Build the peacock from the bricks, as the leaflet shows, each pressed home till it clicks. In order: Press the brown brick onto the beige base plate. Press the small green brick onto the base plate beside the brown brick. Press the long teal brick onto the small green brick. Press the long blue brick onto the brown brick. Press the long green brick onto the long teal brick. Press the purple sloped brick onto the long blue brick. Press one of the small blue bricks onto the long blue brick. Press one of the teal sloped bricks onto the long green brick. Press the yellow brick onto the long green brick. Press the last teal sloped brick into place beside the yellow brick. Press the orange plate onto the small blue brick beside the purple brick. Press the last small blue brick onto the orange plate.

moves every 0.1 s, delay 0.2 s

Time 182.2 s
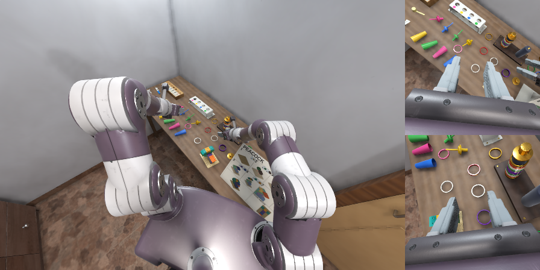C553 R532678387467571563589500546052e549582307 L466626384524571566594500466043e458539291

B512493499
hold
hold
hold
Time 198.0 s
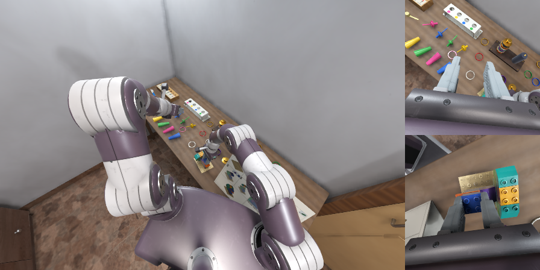C553 R503706348477597488454500589031e529595314 L465626383524571566594500466043e460539292

R500503499
R500504499
R500507499
R500510499
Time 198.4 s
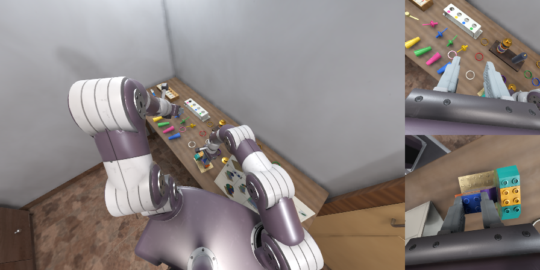C553 R503707348477597488454500589031e529596315 L465626383524571566594500466043e460539293

R500511499
R500511498
R500512498
hold
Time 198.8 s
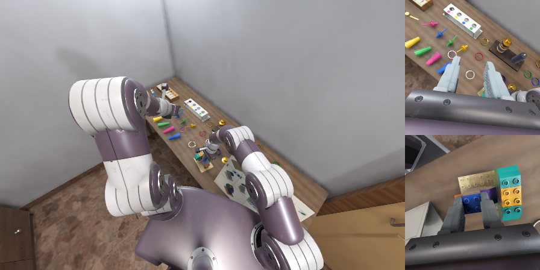C553 R503708349477597488454500589031e529597316 L465626384524571567594500466043e460539294

hold
R500508499
R500505499
R501503499
R501501499500500500513
hold
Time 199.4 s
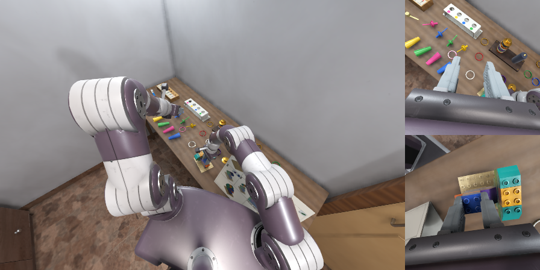C553 R503708348477597488454500589031e529597315 L465626384524571567594500466043e460539293

hold
hold
R501498498
R501488498
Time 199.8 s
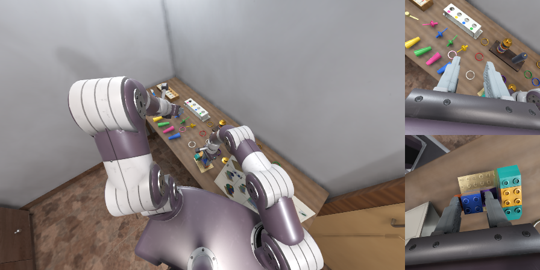C553 R503708348477597488454500589044e529597315 L465626383524571566594500466043e460539293

R501477499
R502469500
R505464501500500500540
R510459504500500500540
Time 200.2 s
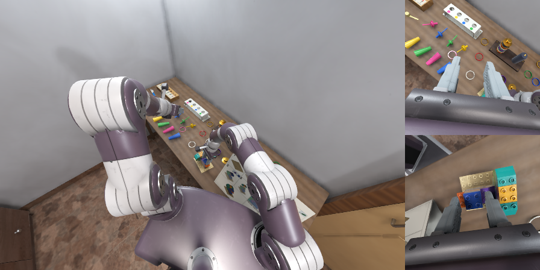C553 R503702348477597488454500589044e529592314 L465626383524571566594500466043e460539292

R514456506500499500539
R513464506
R510474504
R506487502
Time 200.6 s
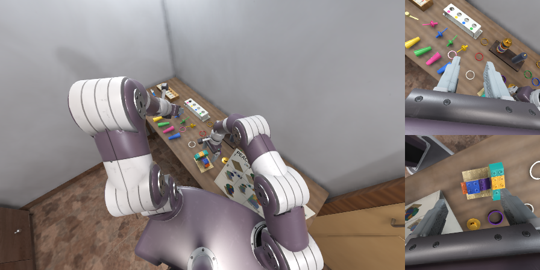C553 R508684350477597489454499589094e533580311 L465626383524571566594500466043e460539293

R502496500
hold
hold
hold
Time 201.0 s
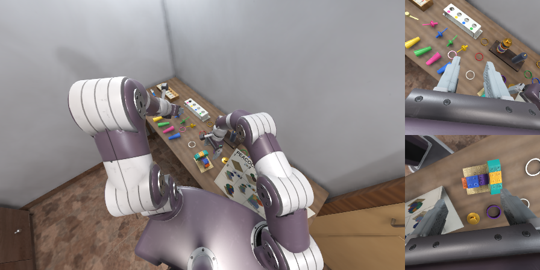C553 R509680351477597488454500589094e535576309 L465626383524571566594500466043e460539293

hold
hold
hold
hold
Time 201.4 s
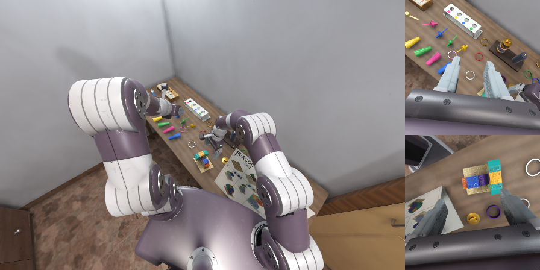C553 R509680351477597488454500589094e535576309 L465626383524571566594500466043e460539292

hold
hold
hold
hold
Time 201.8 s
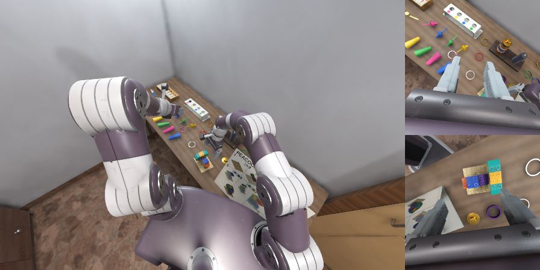C553 R509680351477597488454500589094e535576309 L465626383524571566594500466043e460539292

done
